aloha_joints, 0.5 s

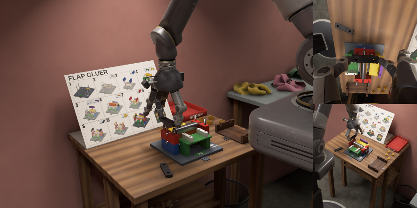R joints -4 32 0 111 -11 43 -2, 564 33 140, 0 0 -100, 99 -11 0, 75, tips 0 -50 176, 30 103 173, 0 49 178, -30 99 175. Torso joints 797. Base. Camera -238 735 547, 74 -60 -32, -64 -77 -4
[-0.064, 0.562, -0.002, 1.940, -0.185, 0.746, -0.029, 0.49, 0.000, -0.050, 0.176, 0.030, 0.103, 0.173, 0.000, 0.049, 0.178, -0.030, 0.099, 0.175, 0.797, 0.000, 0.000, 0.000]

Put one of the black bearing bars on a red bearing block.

[-0.076, 0.574, -0.011, 1.951, -0.183, 0.717, -0.004, 0.39, 0.000, -0.041, 0.175, 0.030, 0.108, 0.171, 0.000, 0.036, 0.177, -0.030, 0.099, 0.175, 0.797, 0.000, 0.000, 0.000]
